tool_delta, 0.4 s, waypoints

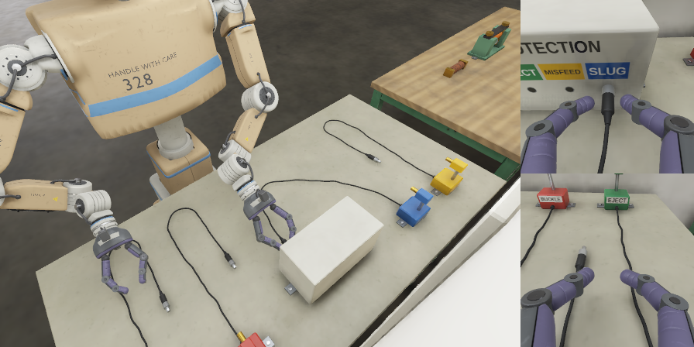R -348 725 285, 52 42 -75, -82 0 -57, 28, tips 0 -22 146, 0 22 146. L 36 711 388, 57 45 -69, -77 0 -64, 28, tips 0 22 145, 0 -22 146. Base. Camera 775, -3 75 66, 100 4 0

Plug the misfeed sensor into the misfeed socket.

R500500500500500500501t500500500i500500501 L521469457501501500500t500500501i500500500 B500500500
